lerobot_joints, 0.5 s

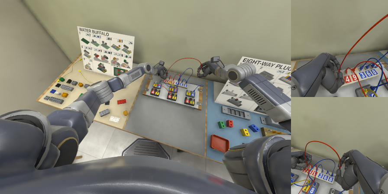R joints 71 74 -93 94 64 -41 51, 573 -279 189, 17 43 -89, 97 -25 6, 0, tips 18 35 107, 20 55 108, 6 45 63, -10 43 56, -22 42 51. L joints 1 57 -69 37 87 -30 18, 638 -111 59, -17 -66 -73, -98 18 7, 0, tips 19 -35 106, 21 -54 107, 7 -45 63, -10 -43 56, -22 -42 51. Torso joints 587. Base. Camera 100 5 669, 49 5 -87, 9 -100 0
{"right_j1.pos": 71.2, "right_j2.pos": 73.8, "right_j3.pos": -92.9, "right_j4.pos": 94.0, "right_j5.pos": 64.1, "right_j6.pos": -40.9, "right_j7.pos": 51.0, "right_grip.pos": 0, "right_thumb_x.pos": 18.0, "right_thumb_y.pos": 34.8, "right_thumb_z.pos": 106.6, "right_index_x.pos": 20.3, "right_index_y.pos": 54.9, "right_index_z.pos": 108.4, "right_middle_x.pos": 6.3, "right_middle_y.pos": 45.3, "right_middle_z.pos": 62.5, "right_ring_x.pos": -10.5, "right_ring_y.pos": 42.8, "right_ring_z.pos": 55.5, "right_little_x.pos": -22.1, "right_little_y.pos": 42.1, "right_little_z.pos": 50.7, "left_j1.pos": 1.3, "left_j2.pos": 56.8, "left_j3.pos": -68.6, "left_j4.pos": 36.9, "left_j5.pos": 86.6, "left_j6.pos": -30.0, "left_j7.pos": 18.1, "left_grip.pos": 0, "left_thumb_x.pos": 18.6, "left_thumb_y.pos": -34.7, "left_thumb_z.pos": 105.9, "left_index_x.pos": 20.7, "left_index_y.pos": -54.1, "left_index_z.pos": 107.1, "left_middle_x.pos": 6.5, "left_middle_y.pos": -44.8, "left_middle_z.pos": 62.6, "left_ring_x.pos": -10.2, "left_ring_y.pos": -42.9, "left_ring_z.pos": 56.1, "left_little_x.pos": -22.0, "left_little_y.pos": -41.6, "left_little_z.pos": 50.8, "t1.pos": 587.5, "forward.pos": 0.0, "left.pos": 0.0, "turn_left.pos": 0.0}

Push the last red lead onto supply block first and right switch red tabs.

{"right_j1.pos": 71.2, "right_j2.pos": 73.8, "right_j3.pos": -92.9, "right_j4.pos": 94.0, "right_j5.pos": 64.1, "right_j6.pos": -40.9, "right_j7.pos": 51.0, "right_grip.pos": 0, "right_thumb_x.pos": 19.0, "right_thumb_y.pos": 43.3, "right_thumb_z.pos": 102.5, "right_index_x.pos": 20.7, "right_index_y.pos": 47.0, "right_index_z.pos": 103.9, "right_middle_x.pos": 6.3, "right_middle_y.pos": 44.5, "right_middle_z.pos": 63.1, "right_ring_x.pos": -10.7, "right_ring_y.pos": 43.1, "right_ring_z.pos": 55.2, "right_little_x.pos": -21.7, "right_little_y.pos": 42.1, "right_little_z.pos": 50.7, "left_j1.pos": 0.8, "left_j2.pos": 56.6, "left_j3.pos": -68.0, "left_j4.pos": 35.6, "left_j5.pos": 87.3, "left_j6.pos": -30.0, "left_j7.pos": 17.0, "left_grip.pos": 0, "left_thumb_x.pos": 20.6, "left_thumb_y.pos": -43.7, "left_thumb_z.pos": 101.9, "left_index_x.pos": 19.7, "left_index_y.pos": -47.1, "left_index_z.pos": 104.1, "left_middle_x.pos": 6.6, "left_middle_y.pos": -44.6, "left_middle_z.pos": 63.2, "left_ring_x.pos": -10.6, "left_ring_y.pos": -42.3, "left_ring_z.pos": 55.9, "left_little_x.pos": -21.6, "left_little_y.pos": -41.6, "left_little_z.pos": 50.7, "t1.pos": 587.5, "forward.pos": -0.1, "left.pos": -0.1, "turn_left.pos": 0.0}
